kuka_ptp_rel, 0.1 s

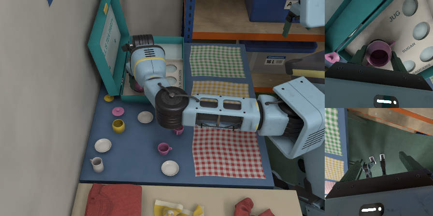R joints 141 36 -86 108 -74 98 -106, 478 -140 166, 0 0 -100, 0 -100 0, 110. L joints 125 65 -88 78 86 -83 23, 594 507 38, 15 3 -99, 18 -98 0, 67. Torso joints 259. Base. Camera -296 833 948, 60 -28 -75, -43 -90 0

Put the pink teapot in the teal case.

L: PTP_REL {A1 -0.31, A2 -0.13, A3 -0.02, A4 -0.17, A5 -0.06, A6 0.32, A7 -0.03}
L: GRIP(63.1)
